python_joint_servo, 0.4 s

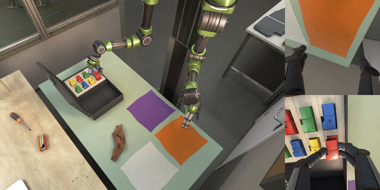R joints 16 -2 104 10 -63 164, 504 -322 965, 0 0 -100, -100 2 0, 26, tips 0 -23 145, 12 20 146, -12 21 147. L joints 33 -23 124 -28 -107 -33, 281 427 980, 33 34 -88, -94 6 -33, 126, tips 0 75 145, 12 -74 147, -12 -74 147. Torso joints 791. Base. Camera 898 581 2084, -39 -39 -83, -74 67 3
right.servo_j([0.274, -0.037, 1.810, 0.178, -1.100, 2.868])
right.gripper.move(0.026)
right.move_thumb(0.000, -0.023, 0.145)
right.move_index(0.012, 0.020, 0.146)
right.move_middle(-0.012, 0.021, 0.147)
left.servo_j([0.577, -0.408, 2.163, -0.482, -1.863, -0.567])
left.gripper.move(0.126)
left.move_thumb(0.000, 0.075, 0.145)
left.move_index(0.012, -0.074, 0.147)
left.move_middle(-0.012, -0.074, 0.147)
torso.move(0.791)
base.move(0.000, 0.000, 0.000)

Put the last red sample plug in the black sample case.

right.servo_j([0.271, -0.048, 1.755, 0.182, -1.028, 2.865])
right.gripper.move(0.011)
right.move_thumb(0.000, -0.013, 0.142)
right.move_index(0.012, 0.013, 0.144)
right.move_middle(-0.012, 0.012, 0.144)
